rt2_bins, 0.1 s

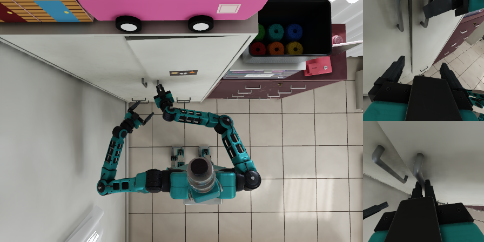R 525 215 1059, 73 29 -62, 36 -93 0, 12. L 415 306 999, 65 -57 -50, -66 -75 0, 94. Camera 303 100 2290, 3 0 -100, -1 -100 0

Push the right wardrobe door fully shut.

0 131 128 128 128 128 125 254 128 128 128 128 128 128 1
